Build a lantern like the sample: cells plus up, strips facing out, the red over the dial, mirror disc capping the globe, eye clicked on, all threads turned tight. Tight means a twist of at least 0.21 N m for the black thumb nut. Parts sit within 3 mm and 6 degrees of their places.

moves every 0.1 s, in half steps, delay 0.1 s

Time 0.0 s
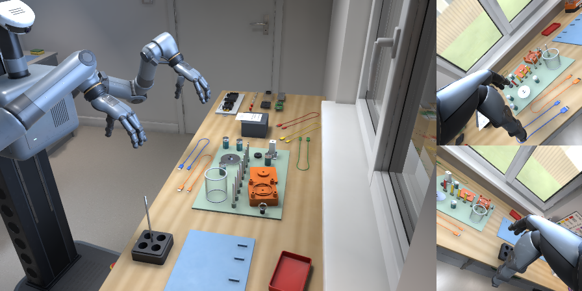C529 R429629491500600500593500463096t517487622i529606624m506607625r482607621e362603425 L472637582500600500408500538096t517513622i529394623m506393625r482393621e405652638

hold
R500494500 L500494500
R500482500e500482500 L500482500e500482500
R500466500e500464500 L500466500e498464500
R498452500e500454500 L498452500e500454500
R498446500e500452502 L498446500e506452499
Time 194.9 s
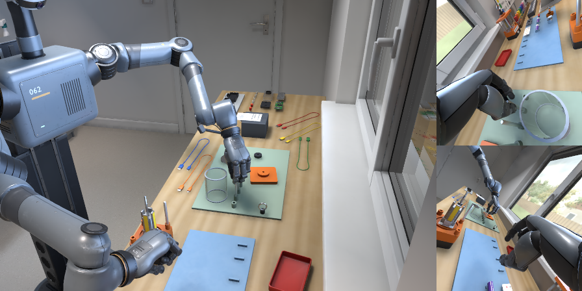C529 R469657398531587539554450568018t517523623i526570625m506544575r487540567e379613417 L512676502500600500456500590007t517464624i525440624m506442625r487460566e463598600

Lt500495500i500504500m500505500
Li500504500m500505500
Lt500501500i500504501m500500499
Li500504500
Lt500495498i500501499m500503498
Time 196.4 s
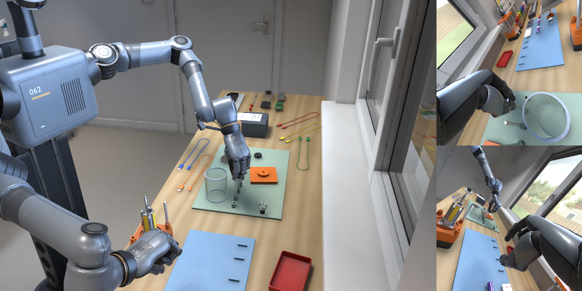C529 R469658398531587539554450568018t517523623i526570625m506544575r487540567e379613417 L512672502500600500456500590000t517460623i524444624m506447625r487459561e463597600

L468456480500518500500e501474497
Re500500500 L441466460500532500500m500503498
L423472451500542500500
L413476444501548502500
L411476441501550502500t500496499
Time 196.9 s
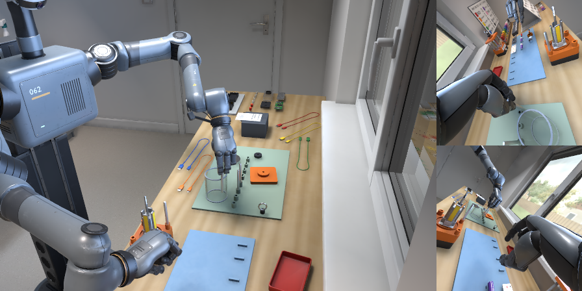C529 R469658398531587539554450568018t517523623i526570625m506544575r487540567e379613417 L499662494501600500480500598000t517460623i524444624m506448624r487459561e463592600

L409480442500550500500r500500499e517502463
L410480443498548501500t500495499i500503499e517504458
L409484444501548502500m500503499e518504449
L410484443501550502500r500500499
L409484442500550500500
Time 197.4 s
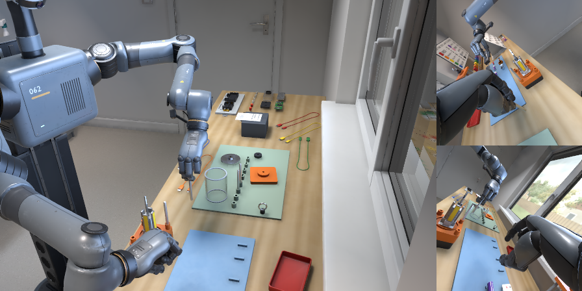C529 R469657398531587539554450568018t517523623i526570625m506544575r487540567e379612417 L474658479501600501526499597000t517460624i524444624m506448624r487459560e468593589

L409484442498550501500t500496499
L409486442499548503500t500497499i500502500m500502499
L413490444500546500500r500500501
L422492449500544500500t500496499i500502499e505508418
L441496462500532500500i500503499
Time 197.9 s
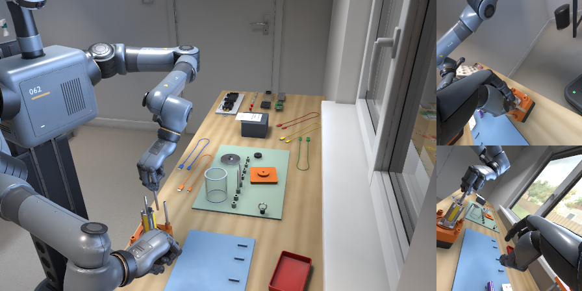C529 R469657398531587539554450568018t517523623i526570625m506544575r487540567e379612417 L450654463501600500566500575000t517460624i524444625m506448624r487459560e472598570

L462500476500520500500t500495498m500503498
L482502491498510501500t501494498i500504499r500500499
hold
Lt500497499i500503499m500502500
hold
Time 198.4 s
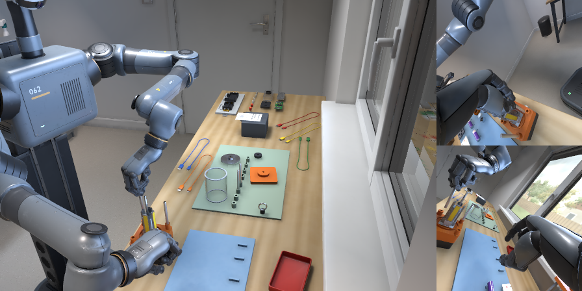C529 R469657398531587539554450568018t517523623i526570625m506544575r487540567e379612417 L444654459500600500575500566000t517459623i524444625m506449623r487459560e472599561

Lr500500501
hold
hold
hold
L499498498499500503500
L498500496498500505500
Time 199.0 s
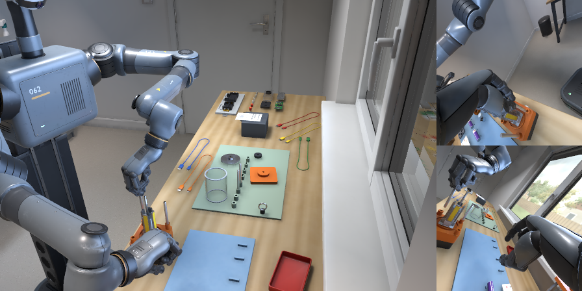C529 R469657398531587539554450568018t517523623i526570625m506544575r487540567e379612417 L444654459500600499575500566000t517460624i524444625m506449624r487459560e472599561

L498504496498500505500
L499510498
L500512500
L501512502
L501510502
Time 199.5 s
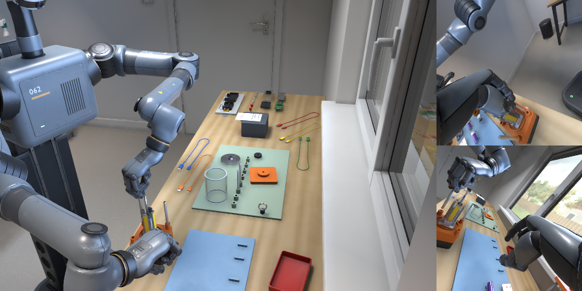C529 R469658398531587539554450568018t517523623i526570625m506544575r487540567e379612417 L443656458497600498575503566000t517460624i524444625m506449624r487459560e471601561

L500510500
L500510500
L500510500
L498510501
L498512501
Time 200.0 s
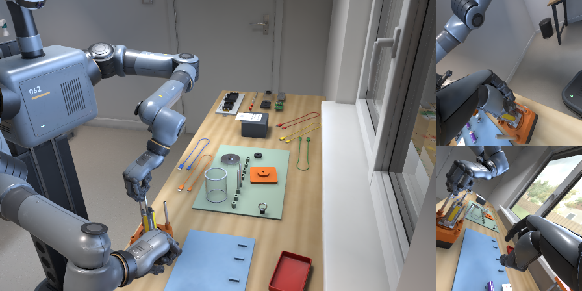C529 R469657398531587539554450568018t517523623i526570625m506544575r487540567e379612417 L443659458497600498575503566000t517460624i524444625m506450624r487459560e471602561

L500498500t500495499m500501499
hold
hold
Lt500495498i500502499
hold
